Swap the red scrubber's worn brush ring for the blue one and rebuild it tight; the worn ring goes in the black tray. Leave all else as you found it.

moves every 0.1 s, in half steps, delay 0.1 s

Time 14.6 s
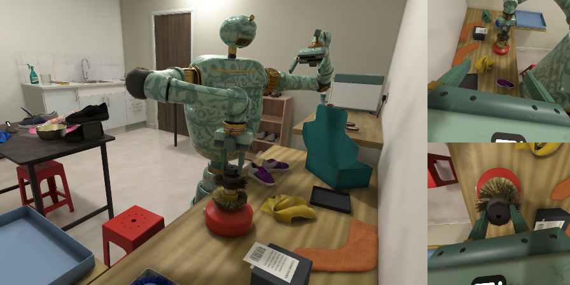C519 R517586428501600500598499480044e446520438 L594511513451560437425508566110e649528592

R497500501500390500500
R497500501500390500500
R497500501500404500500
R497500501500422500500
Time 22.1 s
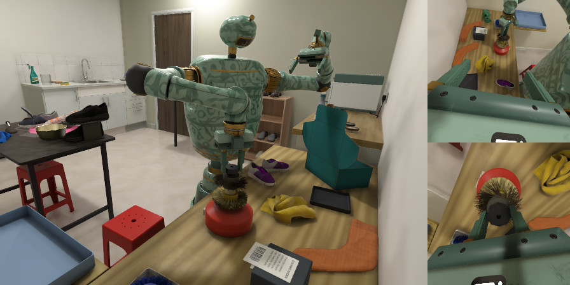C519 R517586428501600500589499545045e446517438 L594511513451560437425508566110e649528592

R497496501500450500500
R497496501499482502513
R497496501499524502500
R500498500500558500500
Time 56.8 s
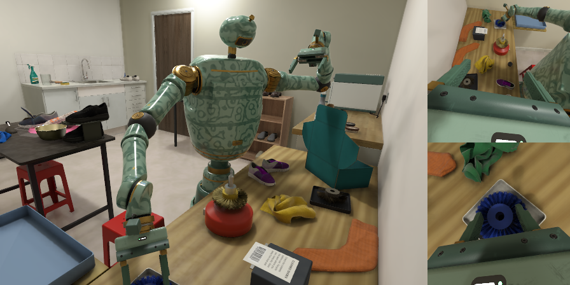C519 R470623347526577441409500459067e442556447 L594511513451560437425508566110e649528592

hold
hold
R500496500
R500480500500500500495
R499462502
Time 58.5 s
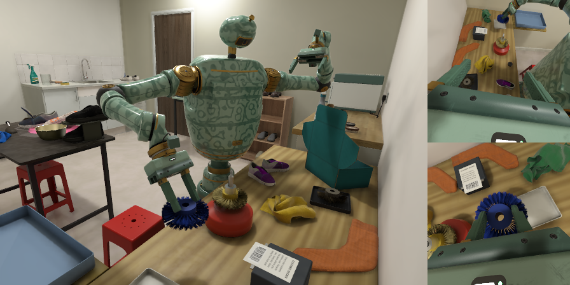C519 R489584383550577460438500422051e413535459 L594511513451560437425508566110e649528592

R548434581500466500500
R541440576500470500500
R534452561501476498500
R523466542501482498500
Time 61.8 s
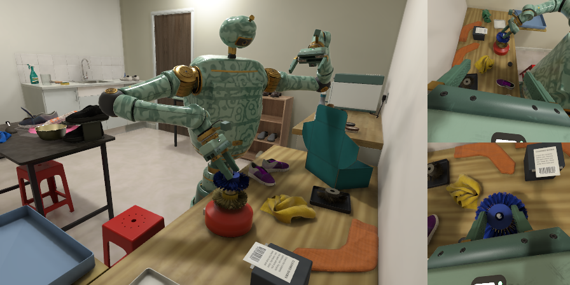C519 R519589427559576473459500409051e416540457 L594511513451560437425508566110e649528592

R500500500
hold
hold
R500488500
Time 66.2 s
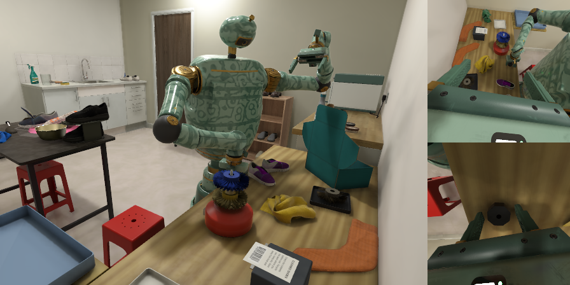C519 R524632477500600500592500460064e464557442 L594511513451560437425508566110e649528592

R499498502
R499498502500500500476
hold
hold
hold
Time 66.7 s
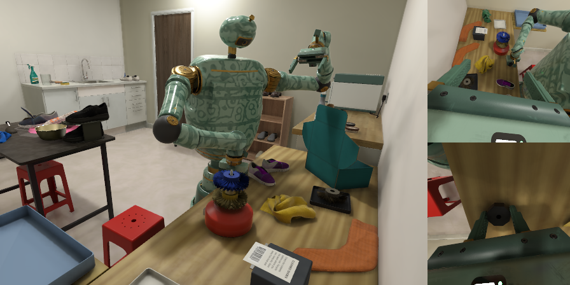C519 R524632477500600500592500460045e464557442 L594511513451560437425508566110e649528592

R500496500
R500480500500498500494
R498462495500496500500
R498442478500490500500
R495428461500482500500
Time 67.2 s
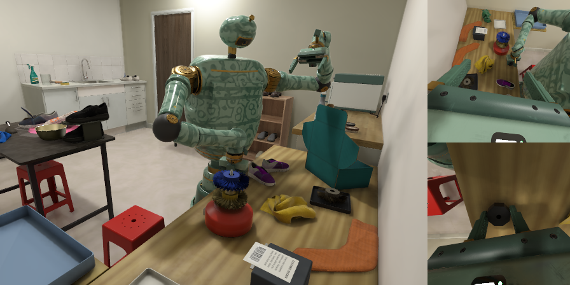C519 R524627476500600500593500462045e463552440 L594511513451560437425508566110e649528592

R492422446500472500500
R490424438500466500500
R490426434500464500500
R491426432500464500500
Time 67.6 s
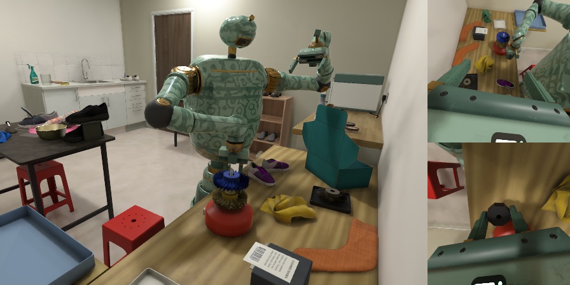C519 R523613467501600500598499479045e458542438 L594511513451560437425508566110e649528592

R490426434501466503500
R490426434501464503500
R491428435500464500500
R491426432500464500500
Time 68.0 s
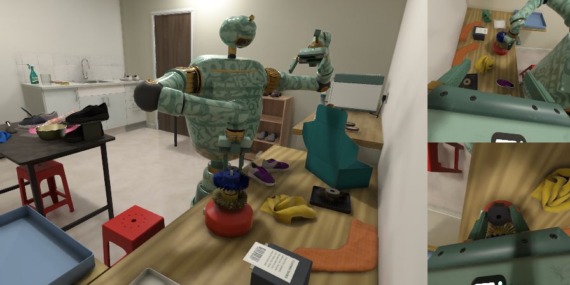C519 R520595451500600500600500509045e450526437 L594511513451560437425508566110e649528592

R490426434500464500500
R490424425496464500500
R490430434497466501500
R492436442500470500500
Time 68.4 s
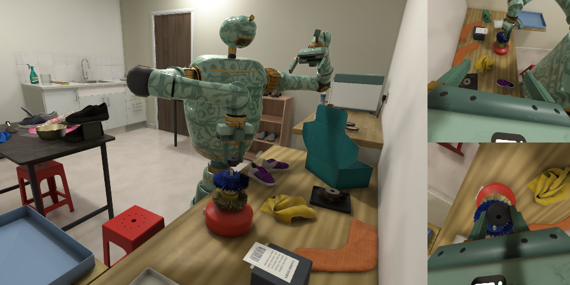C519 R519580436501600500594499534044e446516439 L594511513451560437425508566110e649528592

R494450456500476500500
R494464468499482502500
R497482485499490502500
hold
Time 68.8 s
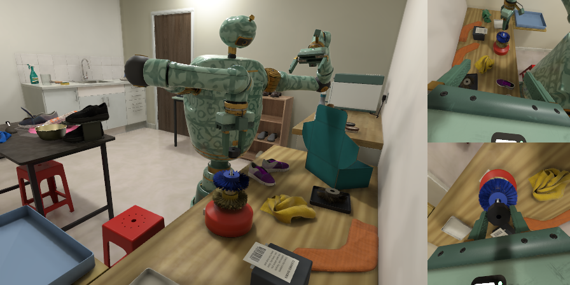C519 R518570428500600500587500549044e446511439 L594511513451560437425508566110e649528592

R500500500
hold
R500502500
R499516502
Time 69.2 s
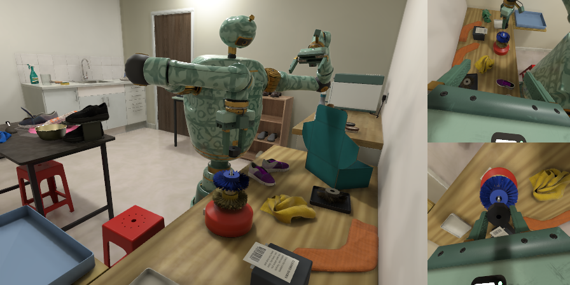C519 R518570427500600500587500549044e446511439 L594511513451560437425508566110e649528592

R498532504
R498540504
R499536502
R499532502
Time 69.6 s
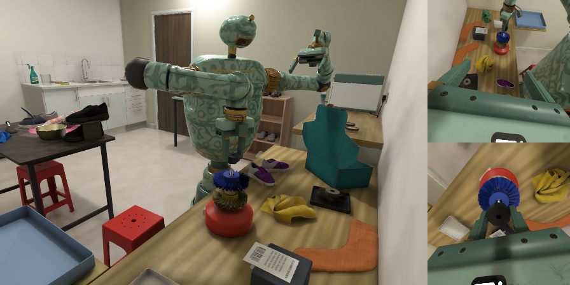C519 R518578428500600500587500549044e446515439 L594511513451560437425508566110e649528592

R499528502
R499516502
hold
hold
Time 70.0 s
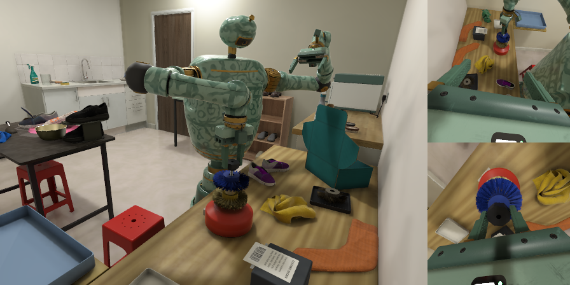C519 R517581428500600500587500549044e446517438 L594511513451560437425508566110e649528592

R500500500
R500502500
hold
R499504502
R499508502
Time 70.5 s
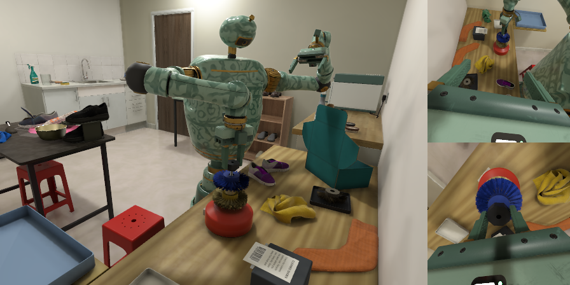C519 R518582428500600500587500549044e446517438 L594511513451560437425508566110e649528592

R500510500
R500510500
R500508500
R497508501
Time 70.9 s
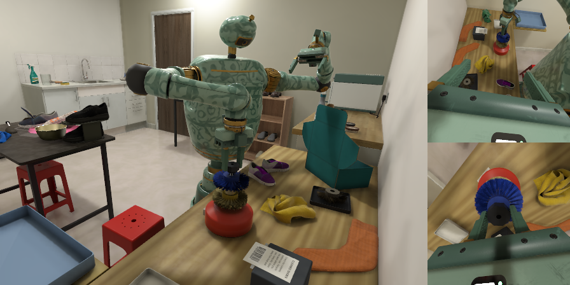C519 R518584428500600500587500549044e446518438 L594511513451560437425508566110e649528592

R498510499
R500510500
R500500500500500500500
hold
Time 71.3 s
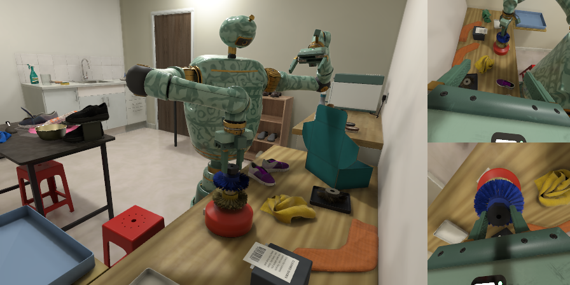C519 R517585428500600500587500549044e446519438 L594511513451560437425508566110e649528592

hold
hold
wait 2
R500500500500504500500
R500500500498530499500
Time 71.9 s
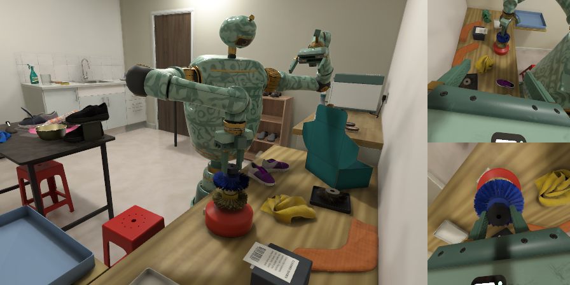C519 R517585428500600500587500549044e446519438 L594511513451560437425508566110e649528592

R501500498498560499500
R501500498500586500500
R501500498498604499500
R500500500497614501500
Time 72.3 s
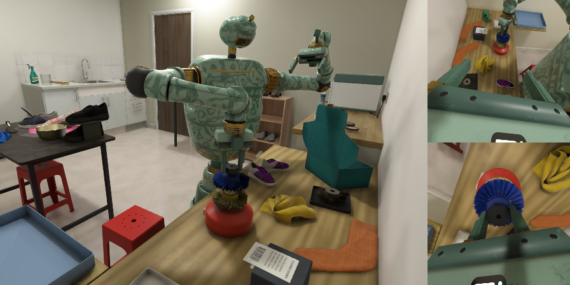C519 R517585428500600500600500503044e446521438 L594511513451560437425508566110e649528592

R498500499499614502500
R498500499499616502500
R498500499499616502500
R498500499499614502500
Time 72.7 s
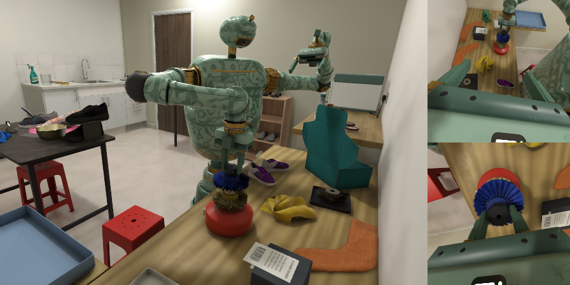C519 R518585428501600500577500436044e446524438 L594511513451560437425508566110e649528592

R498500499499616502500
R498500499499616502500
R498500499499616502500
R498500499499614502500
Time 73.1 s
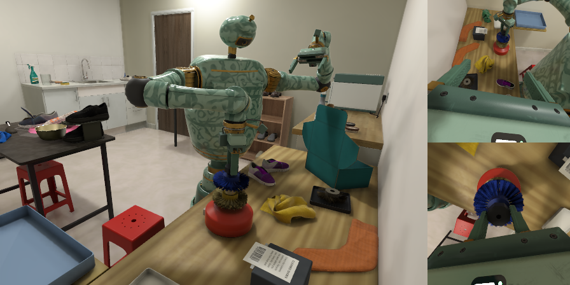C519 R518585428501600500494500400044e445529438 L594511513451560437425508566110e649528592

R498500499499614502500
R500500500499614502500
R500500500499614502500
R500500500499614502500
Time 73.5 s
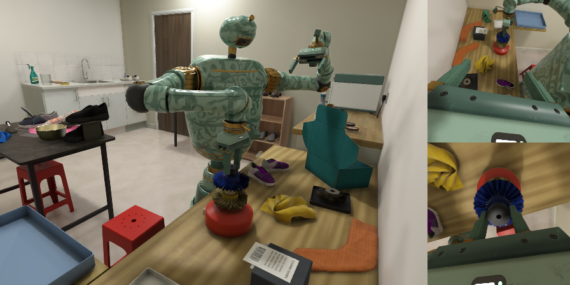C519 R517586428501600500422501438044e445533439 L594511513451560437425508566110e649528592

R499500502499614502500
R499500502499614502500
R499500502501616503500
R500500500502616501500
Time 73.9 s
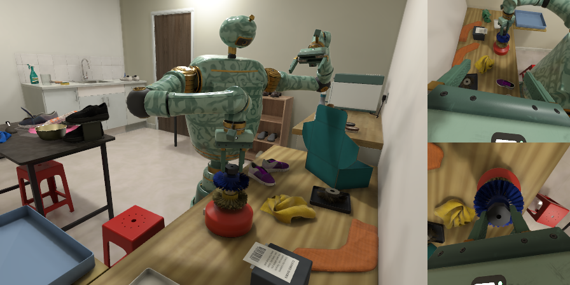C519 R517586428501600500400501505044e445536439 L594511513451560437425508566110e649528592

R500500500500614500500
R500500500500614500500
R500500500500614500500
R500500500500614500500
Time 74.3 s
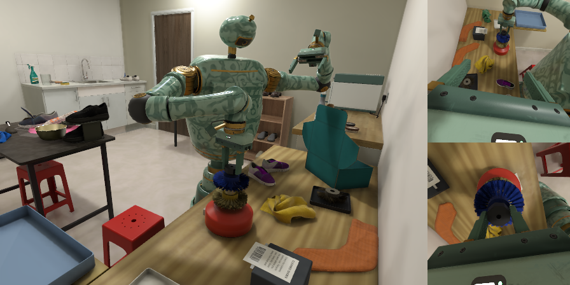C519 R517586428500600500445501584044e446542440 L594511513451560437425508566110e649528592

R500500500500612500500e504506500
R500500500500598500500
R500500500500576500500e504502500
R500500500500550500500
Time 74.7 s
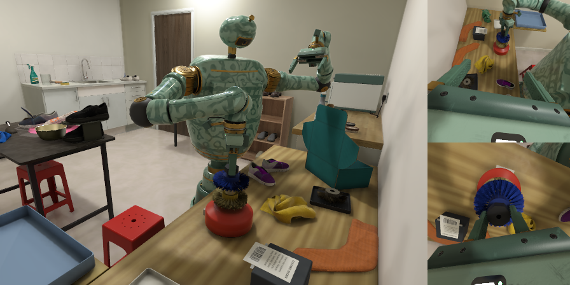C519 R517586428500600500517500599044e447544440 L594511513451560437425508566110e649528592

R500500500500518500514
R500500500500478500500
R500500500500442500500
R500498500500412500500
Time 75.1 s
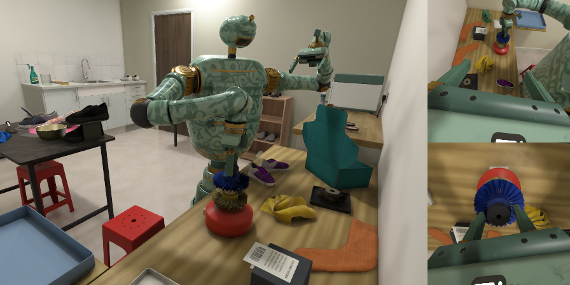C519 R517586428500600500525500597058e447544440 L594511513451560437425508566110e649528592

R500498500500394500500
R499500502502386501500
R499500502502384501500
R500498500500386500500
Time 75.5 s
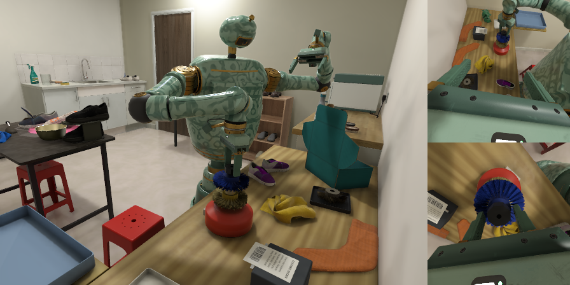C519 R517586428500600500446500584058e446538439 L594511513451560437425508566110e649528592

R500498500501386498500
R500498500501386498500
R500500500500386500500
R499500502500384500500
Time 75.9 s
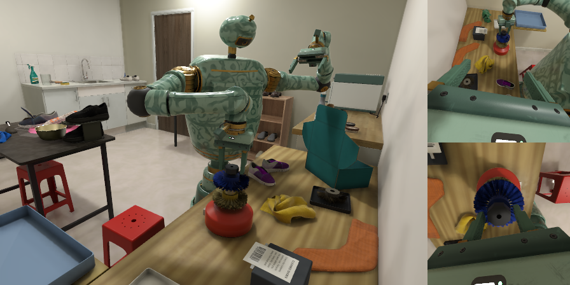C519 R518586428500600500401500517058e446533439 L594511513451560437425508566110e649528592

R499498502500386500500
R498498499500386500500
R500498500500386500500
R499500502502386501500
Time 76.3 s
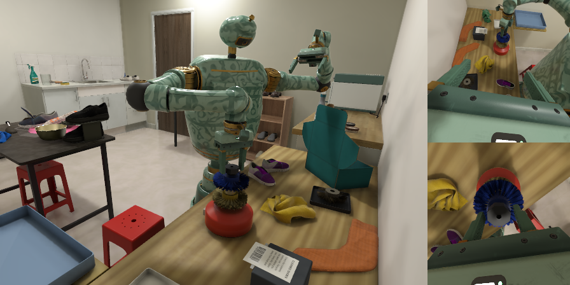C519 R517586428500600500415500447058e446530438 L594511513451560437425508566110e649528592

R499500502502388501500
R500498500501386498500
R500498500501384498500
R500498500500384500500
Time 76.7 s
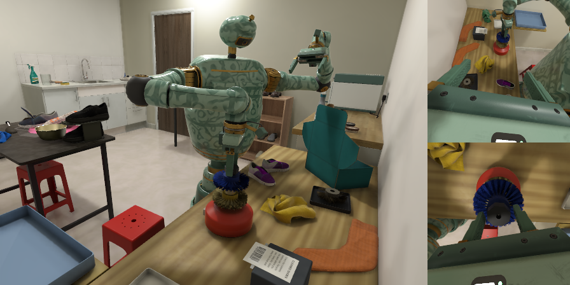C519 R518586428500600500493500400058e446525438 L594511513451560437425508566110e649528592

R500500500500386500500
R499500502502386501500
R499498502502386501500
R500498500500386500500
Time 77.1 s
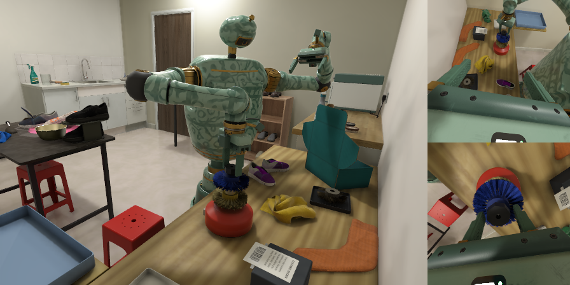C519 R517586428500600500569500427058e446521438 L594511513451560437425508566110e649528592

R500498500501386498500
R500498500500384500500
R497500501502388501500
R500500500502400501500
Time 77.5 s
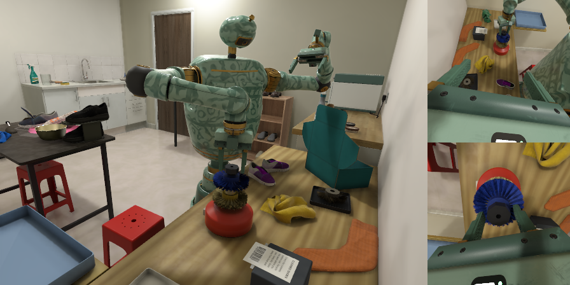C519 R518586428500600500600500501058e447518438 L594511513451560437425508566110e649528592

R500500500500420500481
R500498500500452500500
R499498502500478500500
R499498502500494500500
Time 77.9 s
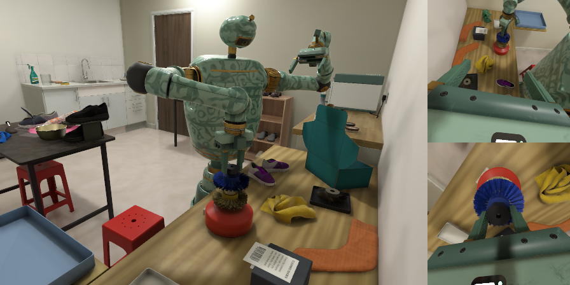C519 R518586428500600500588500548045e447517438 L594511513451560437425508566110e649528592

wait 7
R497498501
hold
hold
R497498501500530500500
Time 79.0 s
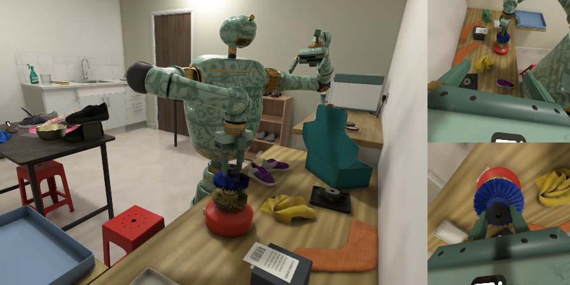C519 R518586428500600500587500549045e447517438 L594511513451560437425508566110e649528592

R499498502500562500500
R499498502500590500500
R499498502500606500500
R499498502500612500500
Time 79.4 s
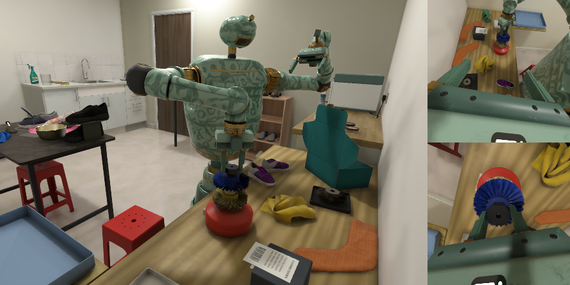C519 R517586428500600500600500493045e446519438 L594511513451560437425508566110e649528592

R499498502500614500500
R499498502500616500500
R499498502497614501500
R499498502497614501500
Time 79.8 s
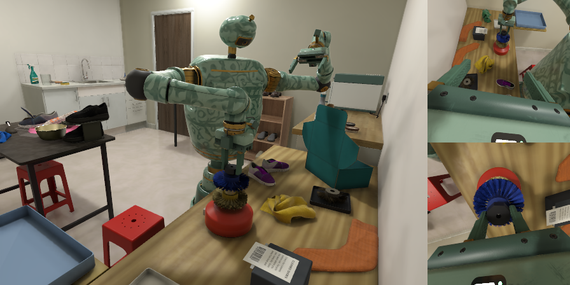C519 R517586428500600500562500422045e446522438 L594511513451560437425508566110e649528592

R499498502499614502500
R500498500499616502500
R500498500497616501500
R500498500497614501500
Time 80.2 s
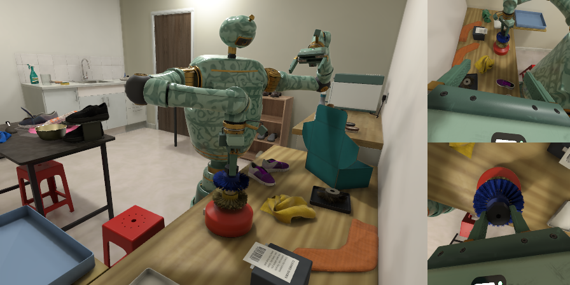C519 R517586428500600500484500401045e445526438 L594511513451560437425508566110e649528592

R500498500499616502500
R500498500499616502500
R500498500499614502500
R501498498499616502500
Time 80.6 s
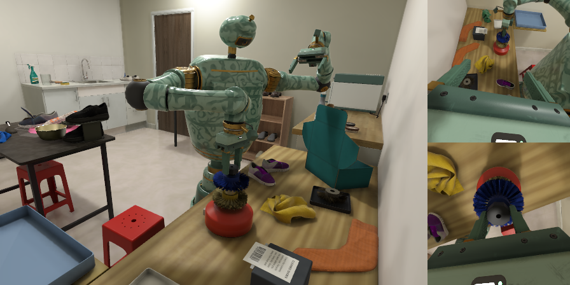C519 R517586428501600500416501446045e445530439 L594511513451560437425508566110e649528592

R501498498499614502500
R499498497499616502500
R498498499499616502500
R498498499499616502500
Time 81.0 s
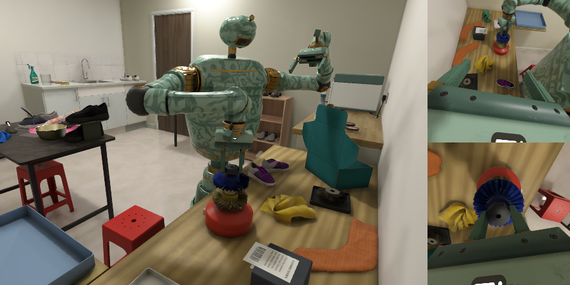C519 R517586428501600500404501526045e445535439 L594511513451560437425508566110e649528592

R498498499499612502500
R498498499499614502500
R498498499501614503500
R498498499501614503500
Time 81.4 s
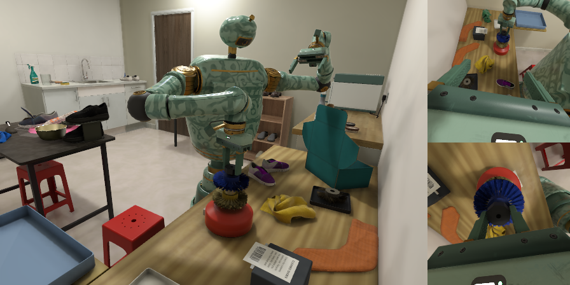C519 R518586428501600500454501589045e446540440 L594511513451560437425508566110e649528592

R498498499501612503500
R497498501501600503500
R497498501501578503500
R497498501502548501500
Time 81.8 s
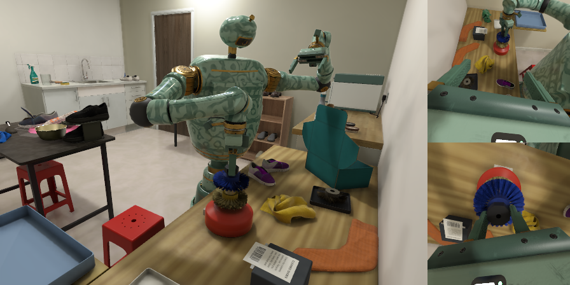C519 R518586428501600500523500597045e447544441 L594511513451560437425508566110e649528592

R497498501502518501514
R497498501502478501500
R499498502502442501500
R499500502500412500500
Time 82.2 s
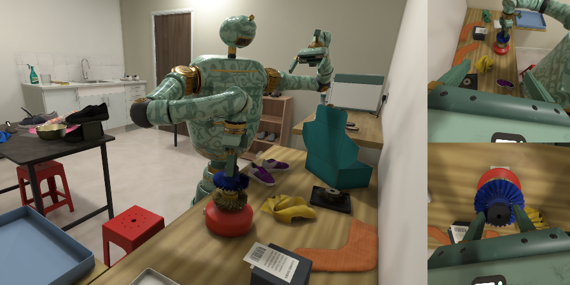C519 R517586428500600500512500599059e447543440 L594511513451560437425508566110e649528592

R500500500500394500500
R499500502500386500500
R499498502500386500500
R500498500500386500500
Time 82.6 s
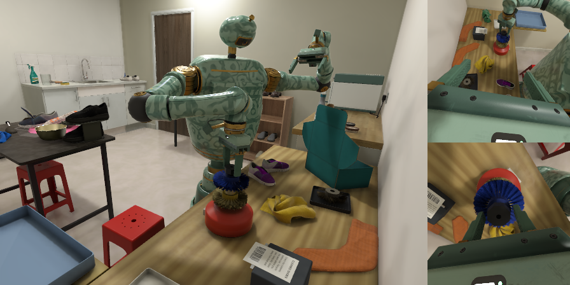C519 R517586428500600500446500584059e446539440 L594511513451560437425508566110e649528592

R500498500502386501500
R500500500502386501500
R500500500501386498500
R499498502501384498500
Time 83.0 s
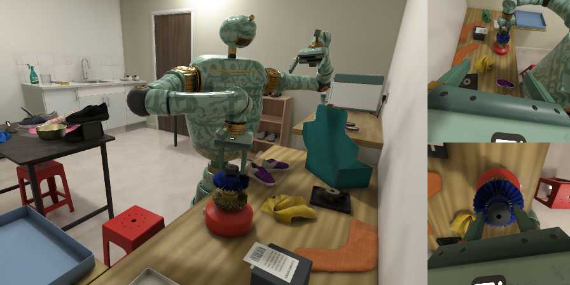C519 R517586428500600500400500507059e446533439 L594511513451560437425508566110e649528592

R499498502500384500500
R500498500500384500500
R500498500500386500500
R498498499500386500500
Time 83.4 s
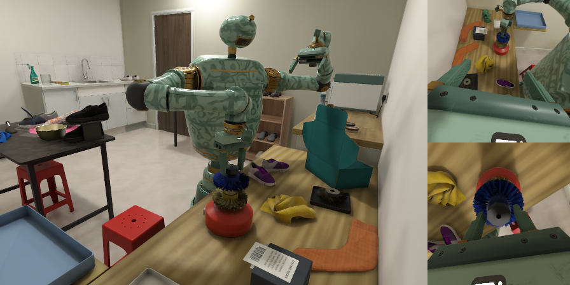C519 R517586428500600500421500438059e446530438 L594511513451560437425508566110e649528592

R497500501500386500500
R499500502502386501500
R500498500502384501500
R500498500501386498500
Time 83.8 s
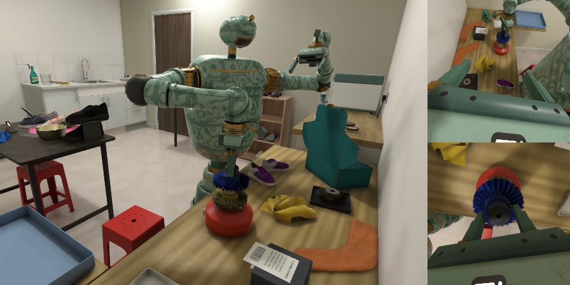C519 R517586428500600500503500400059e446525438 L594511513451560437425508566110e649528592

R500500500501386498500
R499500502500386500500
R499498502500386500500
R500498500502384501500
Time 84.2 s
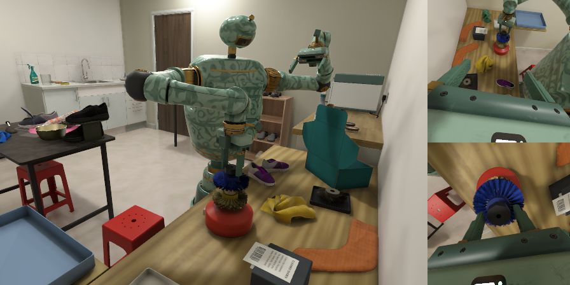C519 R517586428500600500576500434059e446521438 L594511513451560437425508566110e649528592

R500498500502384501500
R500498500500386500500
R499500502500390500500
R500500500500402500500
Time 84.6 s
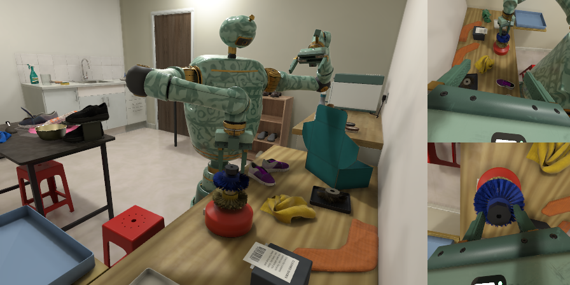C519 R517586428500600500599500511059e446518438 L594511513451560437425508566110e649528592

R500500500500420500481
R500498500500450500500
R497498501500476500500
hold
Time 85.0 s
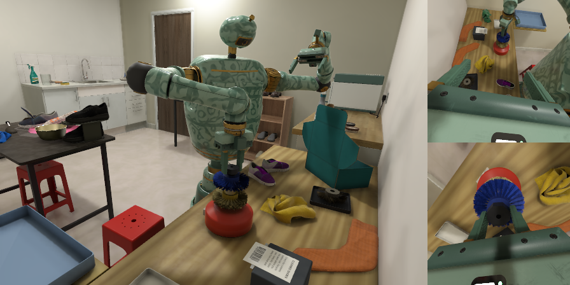C519 R517586428500600500588500548045e447517438 L594511513451560437425508566110e649528592

R497498501500500500494
hold
hold
R499498502500530500500
R499498502500564500500
